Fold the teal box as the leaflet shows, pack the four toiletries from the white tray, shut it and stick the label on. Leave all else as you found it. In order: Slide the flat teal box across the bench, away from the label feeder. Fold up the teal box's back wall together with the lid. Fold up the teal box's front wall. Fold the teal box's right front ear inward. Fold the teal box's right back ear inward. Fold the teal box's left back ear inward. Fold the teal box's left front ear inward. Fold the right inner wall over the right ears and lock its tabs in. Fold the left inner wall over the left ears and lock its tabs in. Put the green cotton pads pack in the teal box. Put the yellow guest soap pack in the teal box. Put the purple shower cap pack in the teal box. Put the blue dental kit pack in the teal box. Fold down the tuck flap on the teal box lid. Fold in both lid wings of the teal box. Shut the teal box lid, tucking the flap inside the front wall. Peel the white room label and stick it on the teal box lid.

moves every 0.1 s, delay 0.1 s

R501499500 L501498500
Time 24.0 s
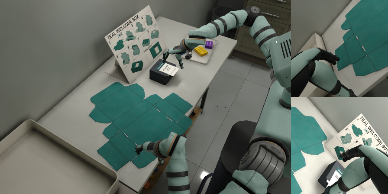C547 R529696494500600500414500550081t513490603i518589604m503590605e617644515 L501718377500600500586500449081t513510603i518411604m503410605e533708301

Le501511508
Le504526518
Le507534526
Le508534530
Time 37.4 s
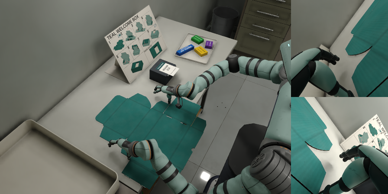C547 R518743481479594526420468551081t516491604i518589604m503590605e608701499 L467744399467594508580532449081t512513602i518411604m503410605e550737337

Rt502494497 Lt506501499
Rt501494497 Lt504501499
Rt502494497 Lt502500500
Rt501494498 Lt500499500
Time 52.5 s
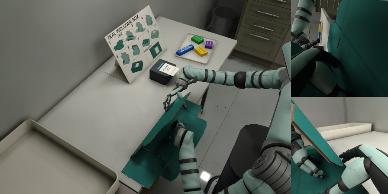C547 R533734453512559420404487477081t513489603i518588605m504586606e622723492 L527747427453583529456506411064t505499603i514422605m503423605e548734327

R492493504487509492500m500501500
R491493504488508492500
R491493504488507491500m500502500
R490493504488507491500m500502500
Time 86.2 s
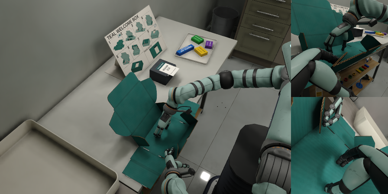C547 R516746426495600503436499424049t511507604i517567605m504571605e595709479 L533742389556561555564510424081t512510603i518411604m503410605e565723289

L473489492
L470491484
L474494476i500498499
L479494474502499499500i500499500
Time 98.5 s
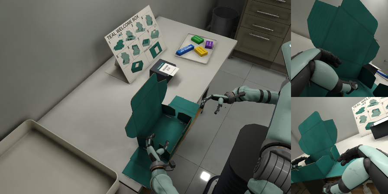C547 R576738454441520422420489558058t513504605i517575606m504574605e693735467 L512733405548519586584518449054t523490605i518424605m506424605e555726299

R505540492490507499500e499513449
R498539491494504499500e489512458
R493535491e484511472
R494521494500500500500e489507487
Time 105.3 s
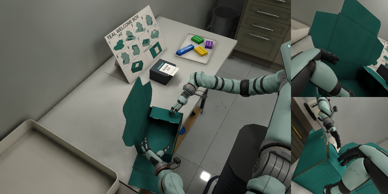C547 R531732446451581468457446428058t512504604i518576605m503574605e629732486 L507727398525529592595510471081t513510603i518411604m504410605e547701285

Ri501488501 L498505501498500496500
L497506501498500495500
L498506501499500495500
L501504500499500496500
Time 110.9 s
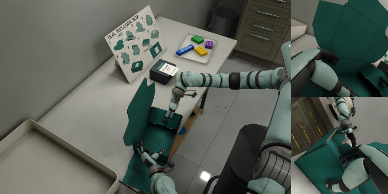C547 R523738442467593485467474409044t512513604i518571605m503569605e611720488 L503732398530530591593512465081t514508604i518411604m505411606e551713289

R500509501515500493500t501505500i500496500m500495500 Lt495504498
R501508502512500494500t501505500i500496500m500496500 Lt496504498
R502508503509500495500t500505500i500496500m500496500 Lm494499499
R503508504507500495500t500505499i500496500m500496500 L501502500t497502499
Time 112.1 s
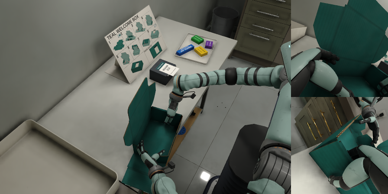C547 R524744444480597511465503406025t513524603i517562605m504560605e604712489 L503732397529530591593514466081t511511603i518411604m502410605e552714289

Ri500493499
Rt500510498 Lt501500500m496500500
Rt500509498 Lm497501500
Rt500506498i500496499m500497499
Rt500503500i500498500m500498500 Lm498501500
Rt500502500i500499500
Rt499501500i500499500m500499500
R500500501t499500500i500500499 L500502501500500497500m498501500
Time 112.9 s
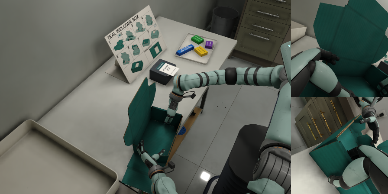C547 R524744444480597511465504406024t513523604i518561605m503559605e605712489 L503732397529530591593514466081t513511603i518411604m502410605e552713289

L500504501500500495500
Rt500499500
Rt500502499i500499500
R500500501t500505499i500498500 L500503501t499500500m496500501
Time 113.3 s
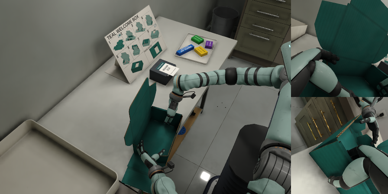C547 R524744444480597511465504406026t513522604i518561604m503559605e604712489 L503732397530529591593511466081t513511603i518411604m505411605e551713289

Rt500508498i500496500m500498500
Rt501509498i500495500m500497500
Lt498499500m495501500
Rt500506499 Lm494501500
Rt500504499i500497499
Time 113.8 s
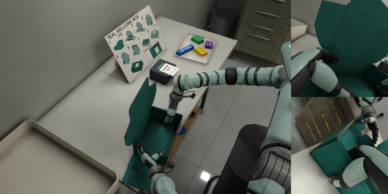C547 R524744444480597511465503406023t513524604i518561605m503559605e604712488 L503732397530529591593511466081t514511603i518411604m505410606e551713289

Rt500502500i500499500m500498500 Lt498500499
Rt500501500 Lt498499499
Rt500501500i500500501 Lm493500499
Rt500501500i500500499m501499500 Lt499499500
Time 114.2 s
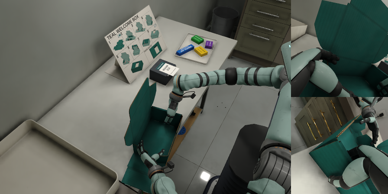C547 R524744444480597511465503406025t513523604i518561605m503559605e604712488 L503732397530530591593511466081t512509603i518411604m505411606e551713289

Rt500500499 Lt499499500
Ri500500499 Lt499498500
Rm500499500 Lt499497501m493499500
Rt500504500i500498501m500498500 Lt499497501
Rt501508499i500495500m500497500 Lt499498500
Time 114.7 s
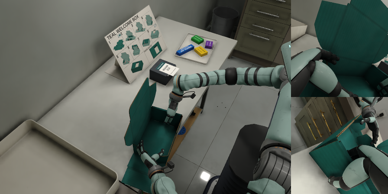C547 R524744444480597511465503406026t513522604i518562605m504559605e604712488 L503732397530530591593512466081t513507603i518411604m504411605e551713289

Rt501513497i500492499m500495499 Lt500499500
Rt501509498i500495499m500496499 Lt500501500
Rt500505498i500497499m500497499 Lt500501500
Rt500504499
Rt500503500i500499500m500498500
Rt500502500
Rt500502500
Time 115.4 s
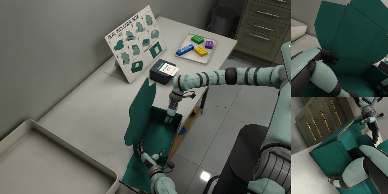C547 R524744444480597511465503406024t513523604i518561605m503559605e604712488 L503732397530530591593512466081t513505603i518411604m504410605e551713289

Rt500501500i500499500m500499500
Ri499500500
Rt501500500 Lt500501500m493501500
hold
Ri501500500
hold
Rt499500500
Lt501499500
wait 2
Lt499504500
Lt499505500
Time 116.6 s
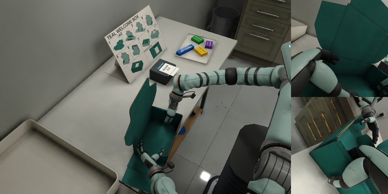C547 R524744444480597511465503406026t513522605i518562605m503559605e604712488 L503732397530529591593512466081t514505604i518411604m503411605e552714289

Lm493500499
hold
Lt500501500
hold
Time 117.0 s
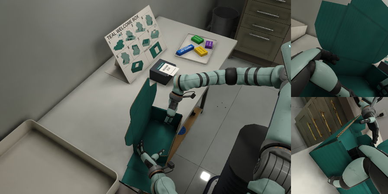C547 R524744444480597511465503406026t513522605i518562605m503559605e604712488 L503732397530529591593512466081t513510603i518411604m503411605e552714289

hold
Lm493500500
hold
R501500502t501508498i499496499m500497499
R502499503500501500500t502522492i499487497m501493498 Lm493500501
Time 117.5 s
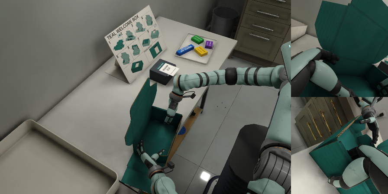C547 R524744444480597511465503406026t513522605i518562605m503559605e604712488 L503732397529529591593512466081t513510603i518411604m503410605e552714289

R503499504500502500500t504533484i499477492m501486495 Lt499500500m494500501
Rt504535481i499474490m501484494
Rt504531484i500476491m500484494 Lt499500500
Rt502520491i501486495m500491497
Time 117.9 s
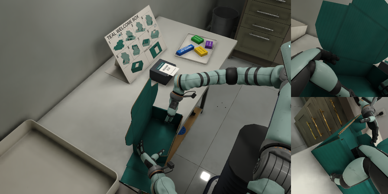C547 R525744445480597511464503407008t513533601i516553603m504553603e605712489 L503733397530530591593512466081t513510603i518411604m502409606e551714289

R500498499499500501500t502515494i501490497m500494499
R501498500496500502500t502518492i499489496m501493498 Lm495501499
R501498501493500503500t503522488i499487495m500492497
R501498501492500503500m500492496
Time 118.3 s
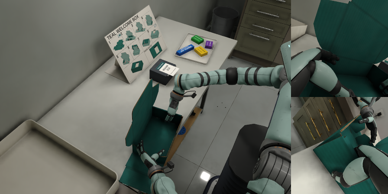C547 R525744445479597508464500407004t513534602i517551603m504551604e607713490 L503733397530529591593512466081t513511603i518411604m502410606e552714289

R501498500493500503500t502519491i500487495m500490496 Lm496501500
R500498500493500503500t503520490i500485494
R500498500492500503500t503523488i500483493m501488495
R501499500492500503500t504527485i500481491m501487494
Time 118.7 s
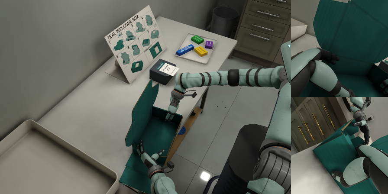C547 R525743445475597497464488407003t513535601i517550603m503551604e610716490 L503733397530529591593511466081t513510603i518411604m503410605e552714289

R501499500494500502500t505529483i500480490m501486493
R500499500497500501500t505527485i501481491m500487494
R500498500t503521490i501486494m500489495 Lm496501500
Rt504524487i500484493m500488494 Lm497501500
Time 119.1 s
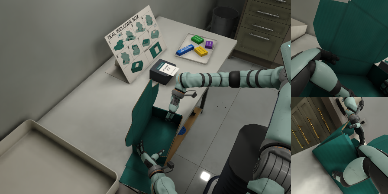C547 R525744445472595490465480409003t513534602i517550604m504550604e612719489 L503733397530529591593511466081t513510603i518411604m503410605e552714289

Rt505528484i500482491m501487493
Rt504525486i499484492m501488493 L501499500
Rt503521489i498487494m500489494 L501491500m496501501
R504498503t502518492i499488495m500490495 L502486502
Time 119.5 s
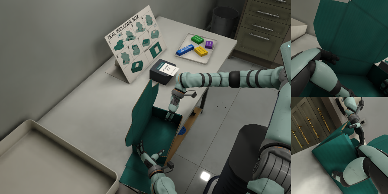C547 R525743446472595490464480409003t513534602i518550604m504550605e612719489 L503733397530529591593511466081t513510603i518411604m503410605e551713289

R510498510t502517493i501489496m500491495 L505485506500501499500m500501500
R515498516500501501500t502511496i500493497m501493496 L508488511501501499500m503500500
R517499518500502500500t501507498i500495498m500494497 L512493516501502499500
R517499518499502500500 L514497519501502499500m502499500
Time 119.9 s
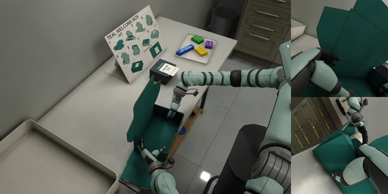C547 R528743449471595490464480409004t513534602i518550604m503551605e616719492 L504728400531528591593510465081t513510603i518411604m501411605e547707289

R516499518t501507498i500496499 L514498520502502499500
R516499518500501500500 L513499519502502499500
R516499517500501500500t501508498i500494499m501493497 L513499519501502499500
R517498517500501500500i500494498 L514498520501503499500
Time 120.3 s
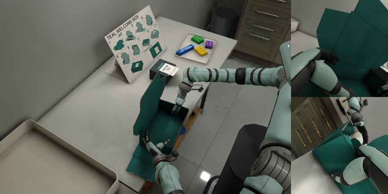C547 R534743457471595490462480410005t512533603i518551604m503551605e624719497 L510727408534526590592509463081t513510603i518411604m503411606e542706293

R516498518500502500500 L514498520501503499500
R516499517 L514498520501502499500
R516499517499501500500 L513498519501502499500
R516499517499501500500 L513498519501502499500
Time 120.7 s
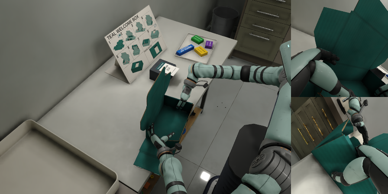C547 R541743465471595491460480411005t512533603i518550604m504551605e631718501 L516727417538523590591508459081t513510603i518411604m503411606e536704299

R516498517500501500500 L513499519501502499500
R516498517500501500500 L514499519501502499500
R516499517500502500500 L514498519502502499500
R516499517e516501502 L513498520502503499500
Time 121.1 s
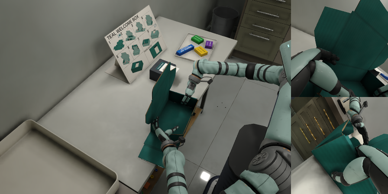C547 R548743473471595492458480411005t512533603i518550604m504551605e639717504 L521727426541521589590507457081t513510603i518411604m503411606e531704306

R516499517500501501500 L513498519
R515498517500501500500t502508497m500492496 L513498519501502499500e495506519
R515498517500501500500 L514498519501502499500
R513499513499501500500 L511498515501502500500
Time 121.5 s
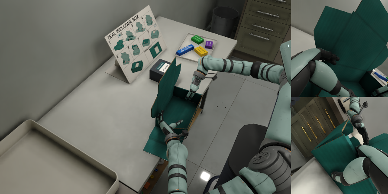C547 R554743481471595492456480412005t512533603i518550604m503551605e647717506 L527727435544518588588507454081t513510603i518411604m503411606e529707314

R507498506 L506499507
hold
hold
hold
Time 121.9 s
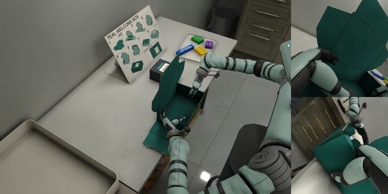C547 R558743485471595492456479413005t513533603i518550604m503550605e650716506 L530727439546518587588507452081t513510603i518411604m503411606e528708318

hold
L501498499
R501498499 L501497498
hold
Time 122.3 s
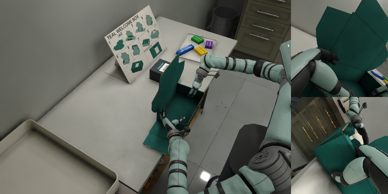C547 R558743484471595492456479413005t513533603i518550604m503550605e650716506 L529727439546517587588507452081t513510603i518411604m503411606e528708318

hold
hold
L498503505498504496500
L495507510497507494500
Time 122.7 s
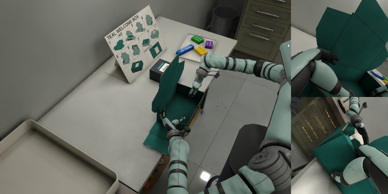C547 R558743484471595492456479413005t513533603i518550604m503550605e650716506 L530726439546517587588507452081t513510603i518411604m503411606e528708318

L493506508498505495500
L493502505
L494499503499500500500
Rt501507498i500495498m501492496 L495498502
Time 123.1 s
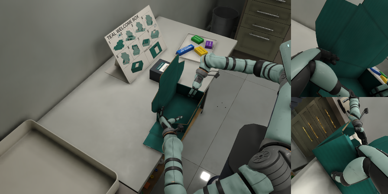C547 R558743484471595492456479413005t513533603i518550604m503550605e650716506 L527729442553517583584500446081t513510603i518411604m503411606e528709322

L502498496501501501500
L509498489501502502500
L511499487501503502500
L509500489502503503500
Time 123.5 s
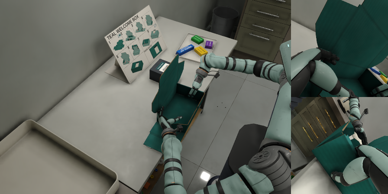C547 R558743484471595492455479413005t513532603i518550604m504550605e650716506 L527729441554517582583501445081t513510603i518411604m503411606e528709320

L506503493502501503500
L504504497502500502500
L502502499502500501500
hold
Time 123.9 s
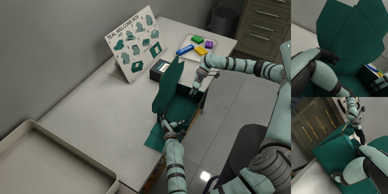C547 R558743484471595492456479413005t513532603i518550604m504550605e650716506 L530731438555517581582506443081t513510603i518411604m503411606e533715317

hold
hold
R501498499505501504500
R501498498510502507500t501509497m500492495 Lm501499500
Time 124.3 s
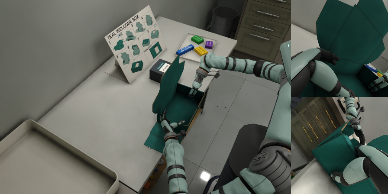C547 R558743484471595492456479413005t513532603i518550604m504550605e650716506 L530731438555517582582506443081t513510603i518411604m503411606e534716317

R500498498512502507500t501507498i500497499m500492496
R500498499512502507500t500506499m500493497
R500498499511502508500t500505499i500498500m500494497
R500499499511502508500 Lm499500499
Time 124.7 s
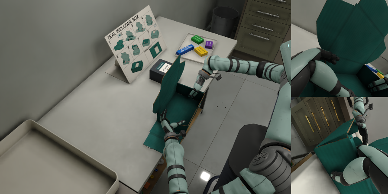C547 R557743485461592509455490412005t513533603i518550604m504550605e654717505 L530731438555517582582507443081t513510603i518411604m504410606e534716317

R500501499510502510500t500505498
R500502499508501511500t500506498m500493497 Lm498501500
R500502499505500507500
R500505500t499508498i499497499
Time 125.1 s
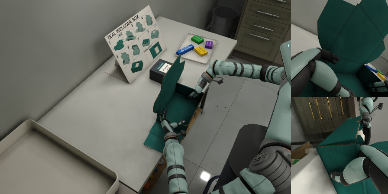C547 R557743485450583523453496412006t514532604i518550605m504550605e658721502 L530731438555517582582507443081t513510603i518411604m504410605e534716317

R500507500501500501500t499509497m500493497 Lm498500500
R500509500t499511497i500496499
Rt500513495i500495498m500495498
hold
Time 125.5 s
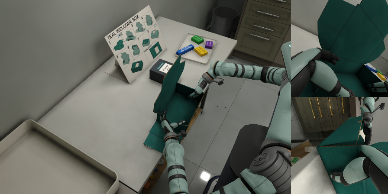C547 R557744485449583524453496412005t513531604i518549604m504549605e658721502 L530731437555517582582507443081t513510603i518411604m504410605e534717317

R500508501
hold
Rt501511496i499496499m500496498 Lt500498500i500507501m499503500
Rt500510497i499497499m500496499 L500502501499499500500t500496501i500508501m500505500
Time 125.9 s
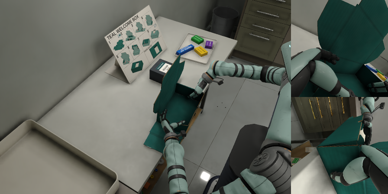C547 R557744485450584523453497412005t513532604i518549604m504549605e658721502 L530731437555517582582507443081t513510603i518411604m504410605e534717317

Rt500508497i500498499m500497499 L500504502499498500500t500494501m500506500
L499504502500497499500t500494501m499506501
Rt500507498i500499500 L500505502500497499500t498496501i500502501m498501501
L501505502500496500500t498493501i500504501m498502500
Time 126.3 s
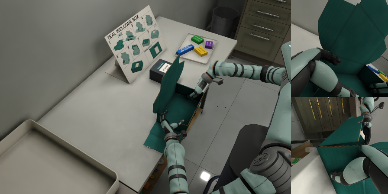C547 R556744485451584523453497412006t513531604i518549604m504549605e658721502 L529732438553517583584507446074t516504605i518419605m506416605e534716318

Rt500507498 L501504503500496500500t497493501i500505501m497503500
R500508501t500506498 L502504504500496500500
R499509502m500497499 L502504504501496500500
R499509503502499504500 L502505504501496500500t495498500
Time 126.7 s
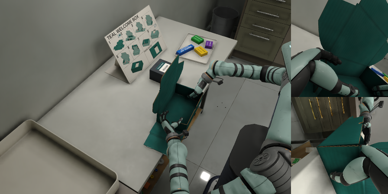C547 R556744485451584523453497412006t514531604i518549605m504549605e657721502 L529733439547518586587509451065t518497606i518423606m507416605e533715319

R498510503 L501505504500496499500
R498510504 L501505503500497499500
R498511504502498504500
hold
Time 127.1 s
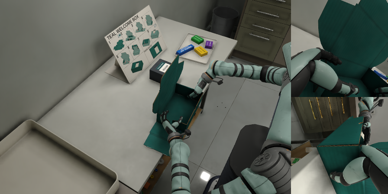C547 R556744485451584523453497412006t514531604i518549605m504549606e657721502 L530733440543518588589510455063t520495606i518424606m507416605e532716320

R498511504
hold
hold
R498512504t499507498
R498513503
R498514503
R498515503
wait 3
R498511503t500504499m500499500 L500503502503500503500
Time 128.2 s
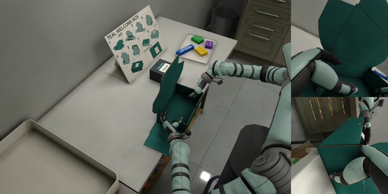C547 R556744485451584523453497412006t514531604i518549605m504549605e656721503 L530733440543518588589510455062t520495606i518424606m507416605e532716320

R498507503t501500500i500499500m500499500 L500501502506500508500
R498503503t500499500i500501500m500501500 L500500502507500511500
R498501502t499498500i500502500m500502500 L501499501506500511500m499502500
R499501502t499498500i500503500m500502500 L501500499504500507500t494509498i500495499
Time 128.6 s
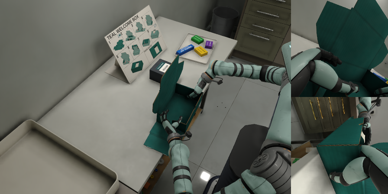C547 R556744485450584523454497411008t515530604i518550605m504550606e657721503 L529732440542517589587522455060t521493606i518424606m503418605e539724319

Lt491510498
Ri500501500 Lt489512498
R500502501t500499500i500499500m500502499 Lt487513498
Rt499498500i500499500m500501499 Lt485514497
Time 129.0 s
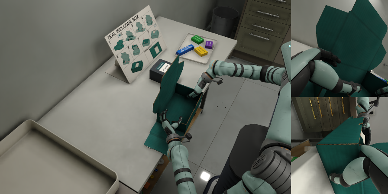C547 R556743485448582524454497411012t514528604i518553605m504552606e657721502 L529732440541517589585527455064t524496605i518419605m503419605e545730319

R500499500500500500500i500500501 L501499500500500500500t484513496
Lt482513496
Ri500501500 Lt481510496
Lt479507496
